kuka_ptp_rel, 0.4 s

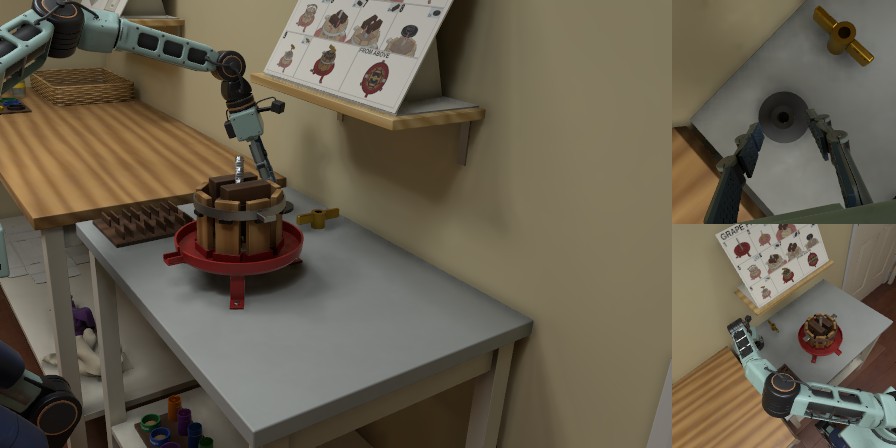R joints 128 -71 117 69 53 55 23, 691 196 67, 30 -15 -94, -45 -89 0, 60. Torso joints 294. Base. Camera 19 -1106 550, 51 77 -37, 84 -54 5

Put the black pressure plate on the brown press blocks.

PTP_REL {A1 0.94, A2 -1.43, A3 0.35, A4 -1.60, A5 0.25, A6 -0.16, A7 0.50}
